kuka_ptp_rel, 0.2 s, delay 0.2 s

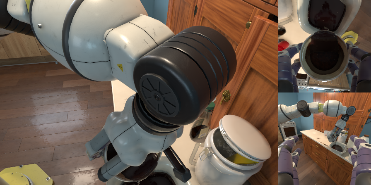R joints 41 27 -8 116 -81 73 -120, 654 -117 338, 18 98 -11, 98 -17 11, 202, tips 29 -117 235, 29 116 235, -29 116 235, -29 -116 235. L joints 113 1 -143 29 -39 110 -102, 853 294 198, -32 17 -93, -45 -89 -1, 152, tips 30 88 234, 29 -89 235, -29 -87 235, -29 85 235. Torso joints 556. Camera 993 70 631, -34 65 -67, 88 47 1

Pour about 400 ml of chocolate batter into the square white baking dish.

L: PTP_REL {A1 3.13, A2 5.26, A3 3.60, A4 10.08, A5 -3.21, A6 -7.38, A7 4.39}
L: GRIP(137.6)
